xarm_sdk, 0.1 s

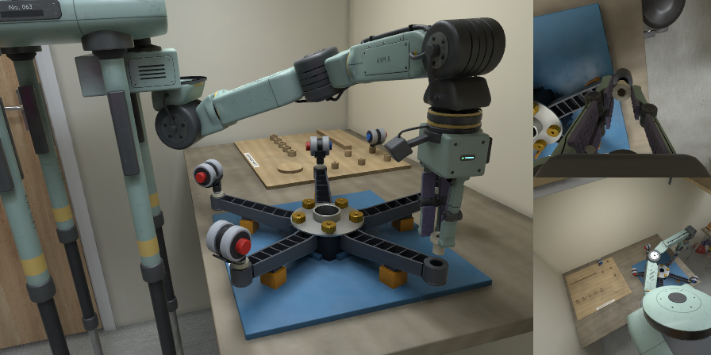R 547 -553 141, 0 0 -100, -18 -98 0, 23. Base. Camera 197 -978 419, 21 91 -35, 97 -25 -6
arm.set_servo_cartesian([546.9, -552.6, 141.1, -179.8, -0.1, -10.5])
arm.set_gripper_position(162)
base.move(0.0, 0.0, 0.0)

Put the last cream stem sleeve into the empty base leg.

arm.set_servo_cartesian([545.6, -553.5, 134.1, -179.8, 0.0, -10.5])
arm.set_gripper_position(0)
base.move(0.0, 0.1, 0.0)
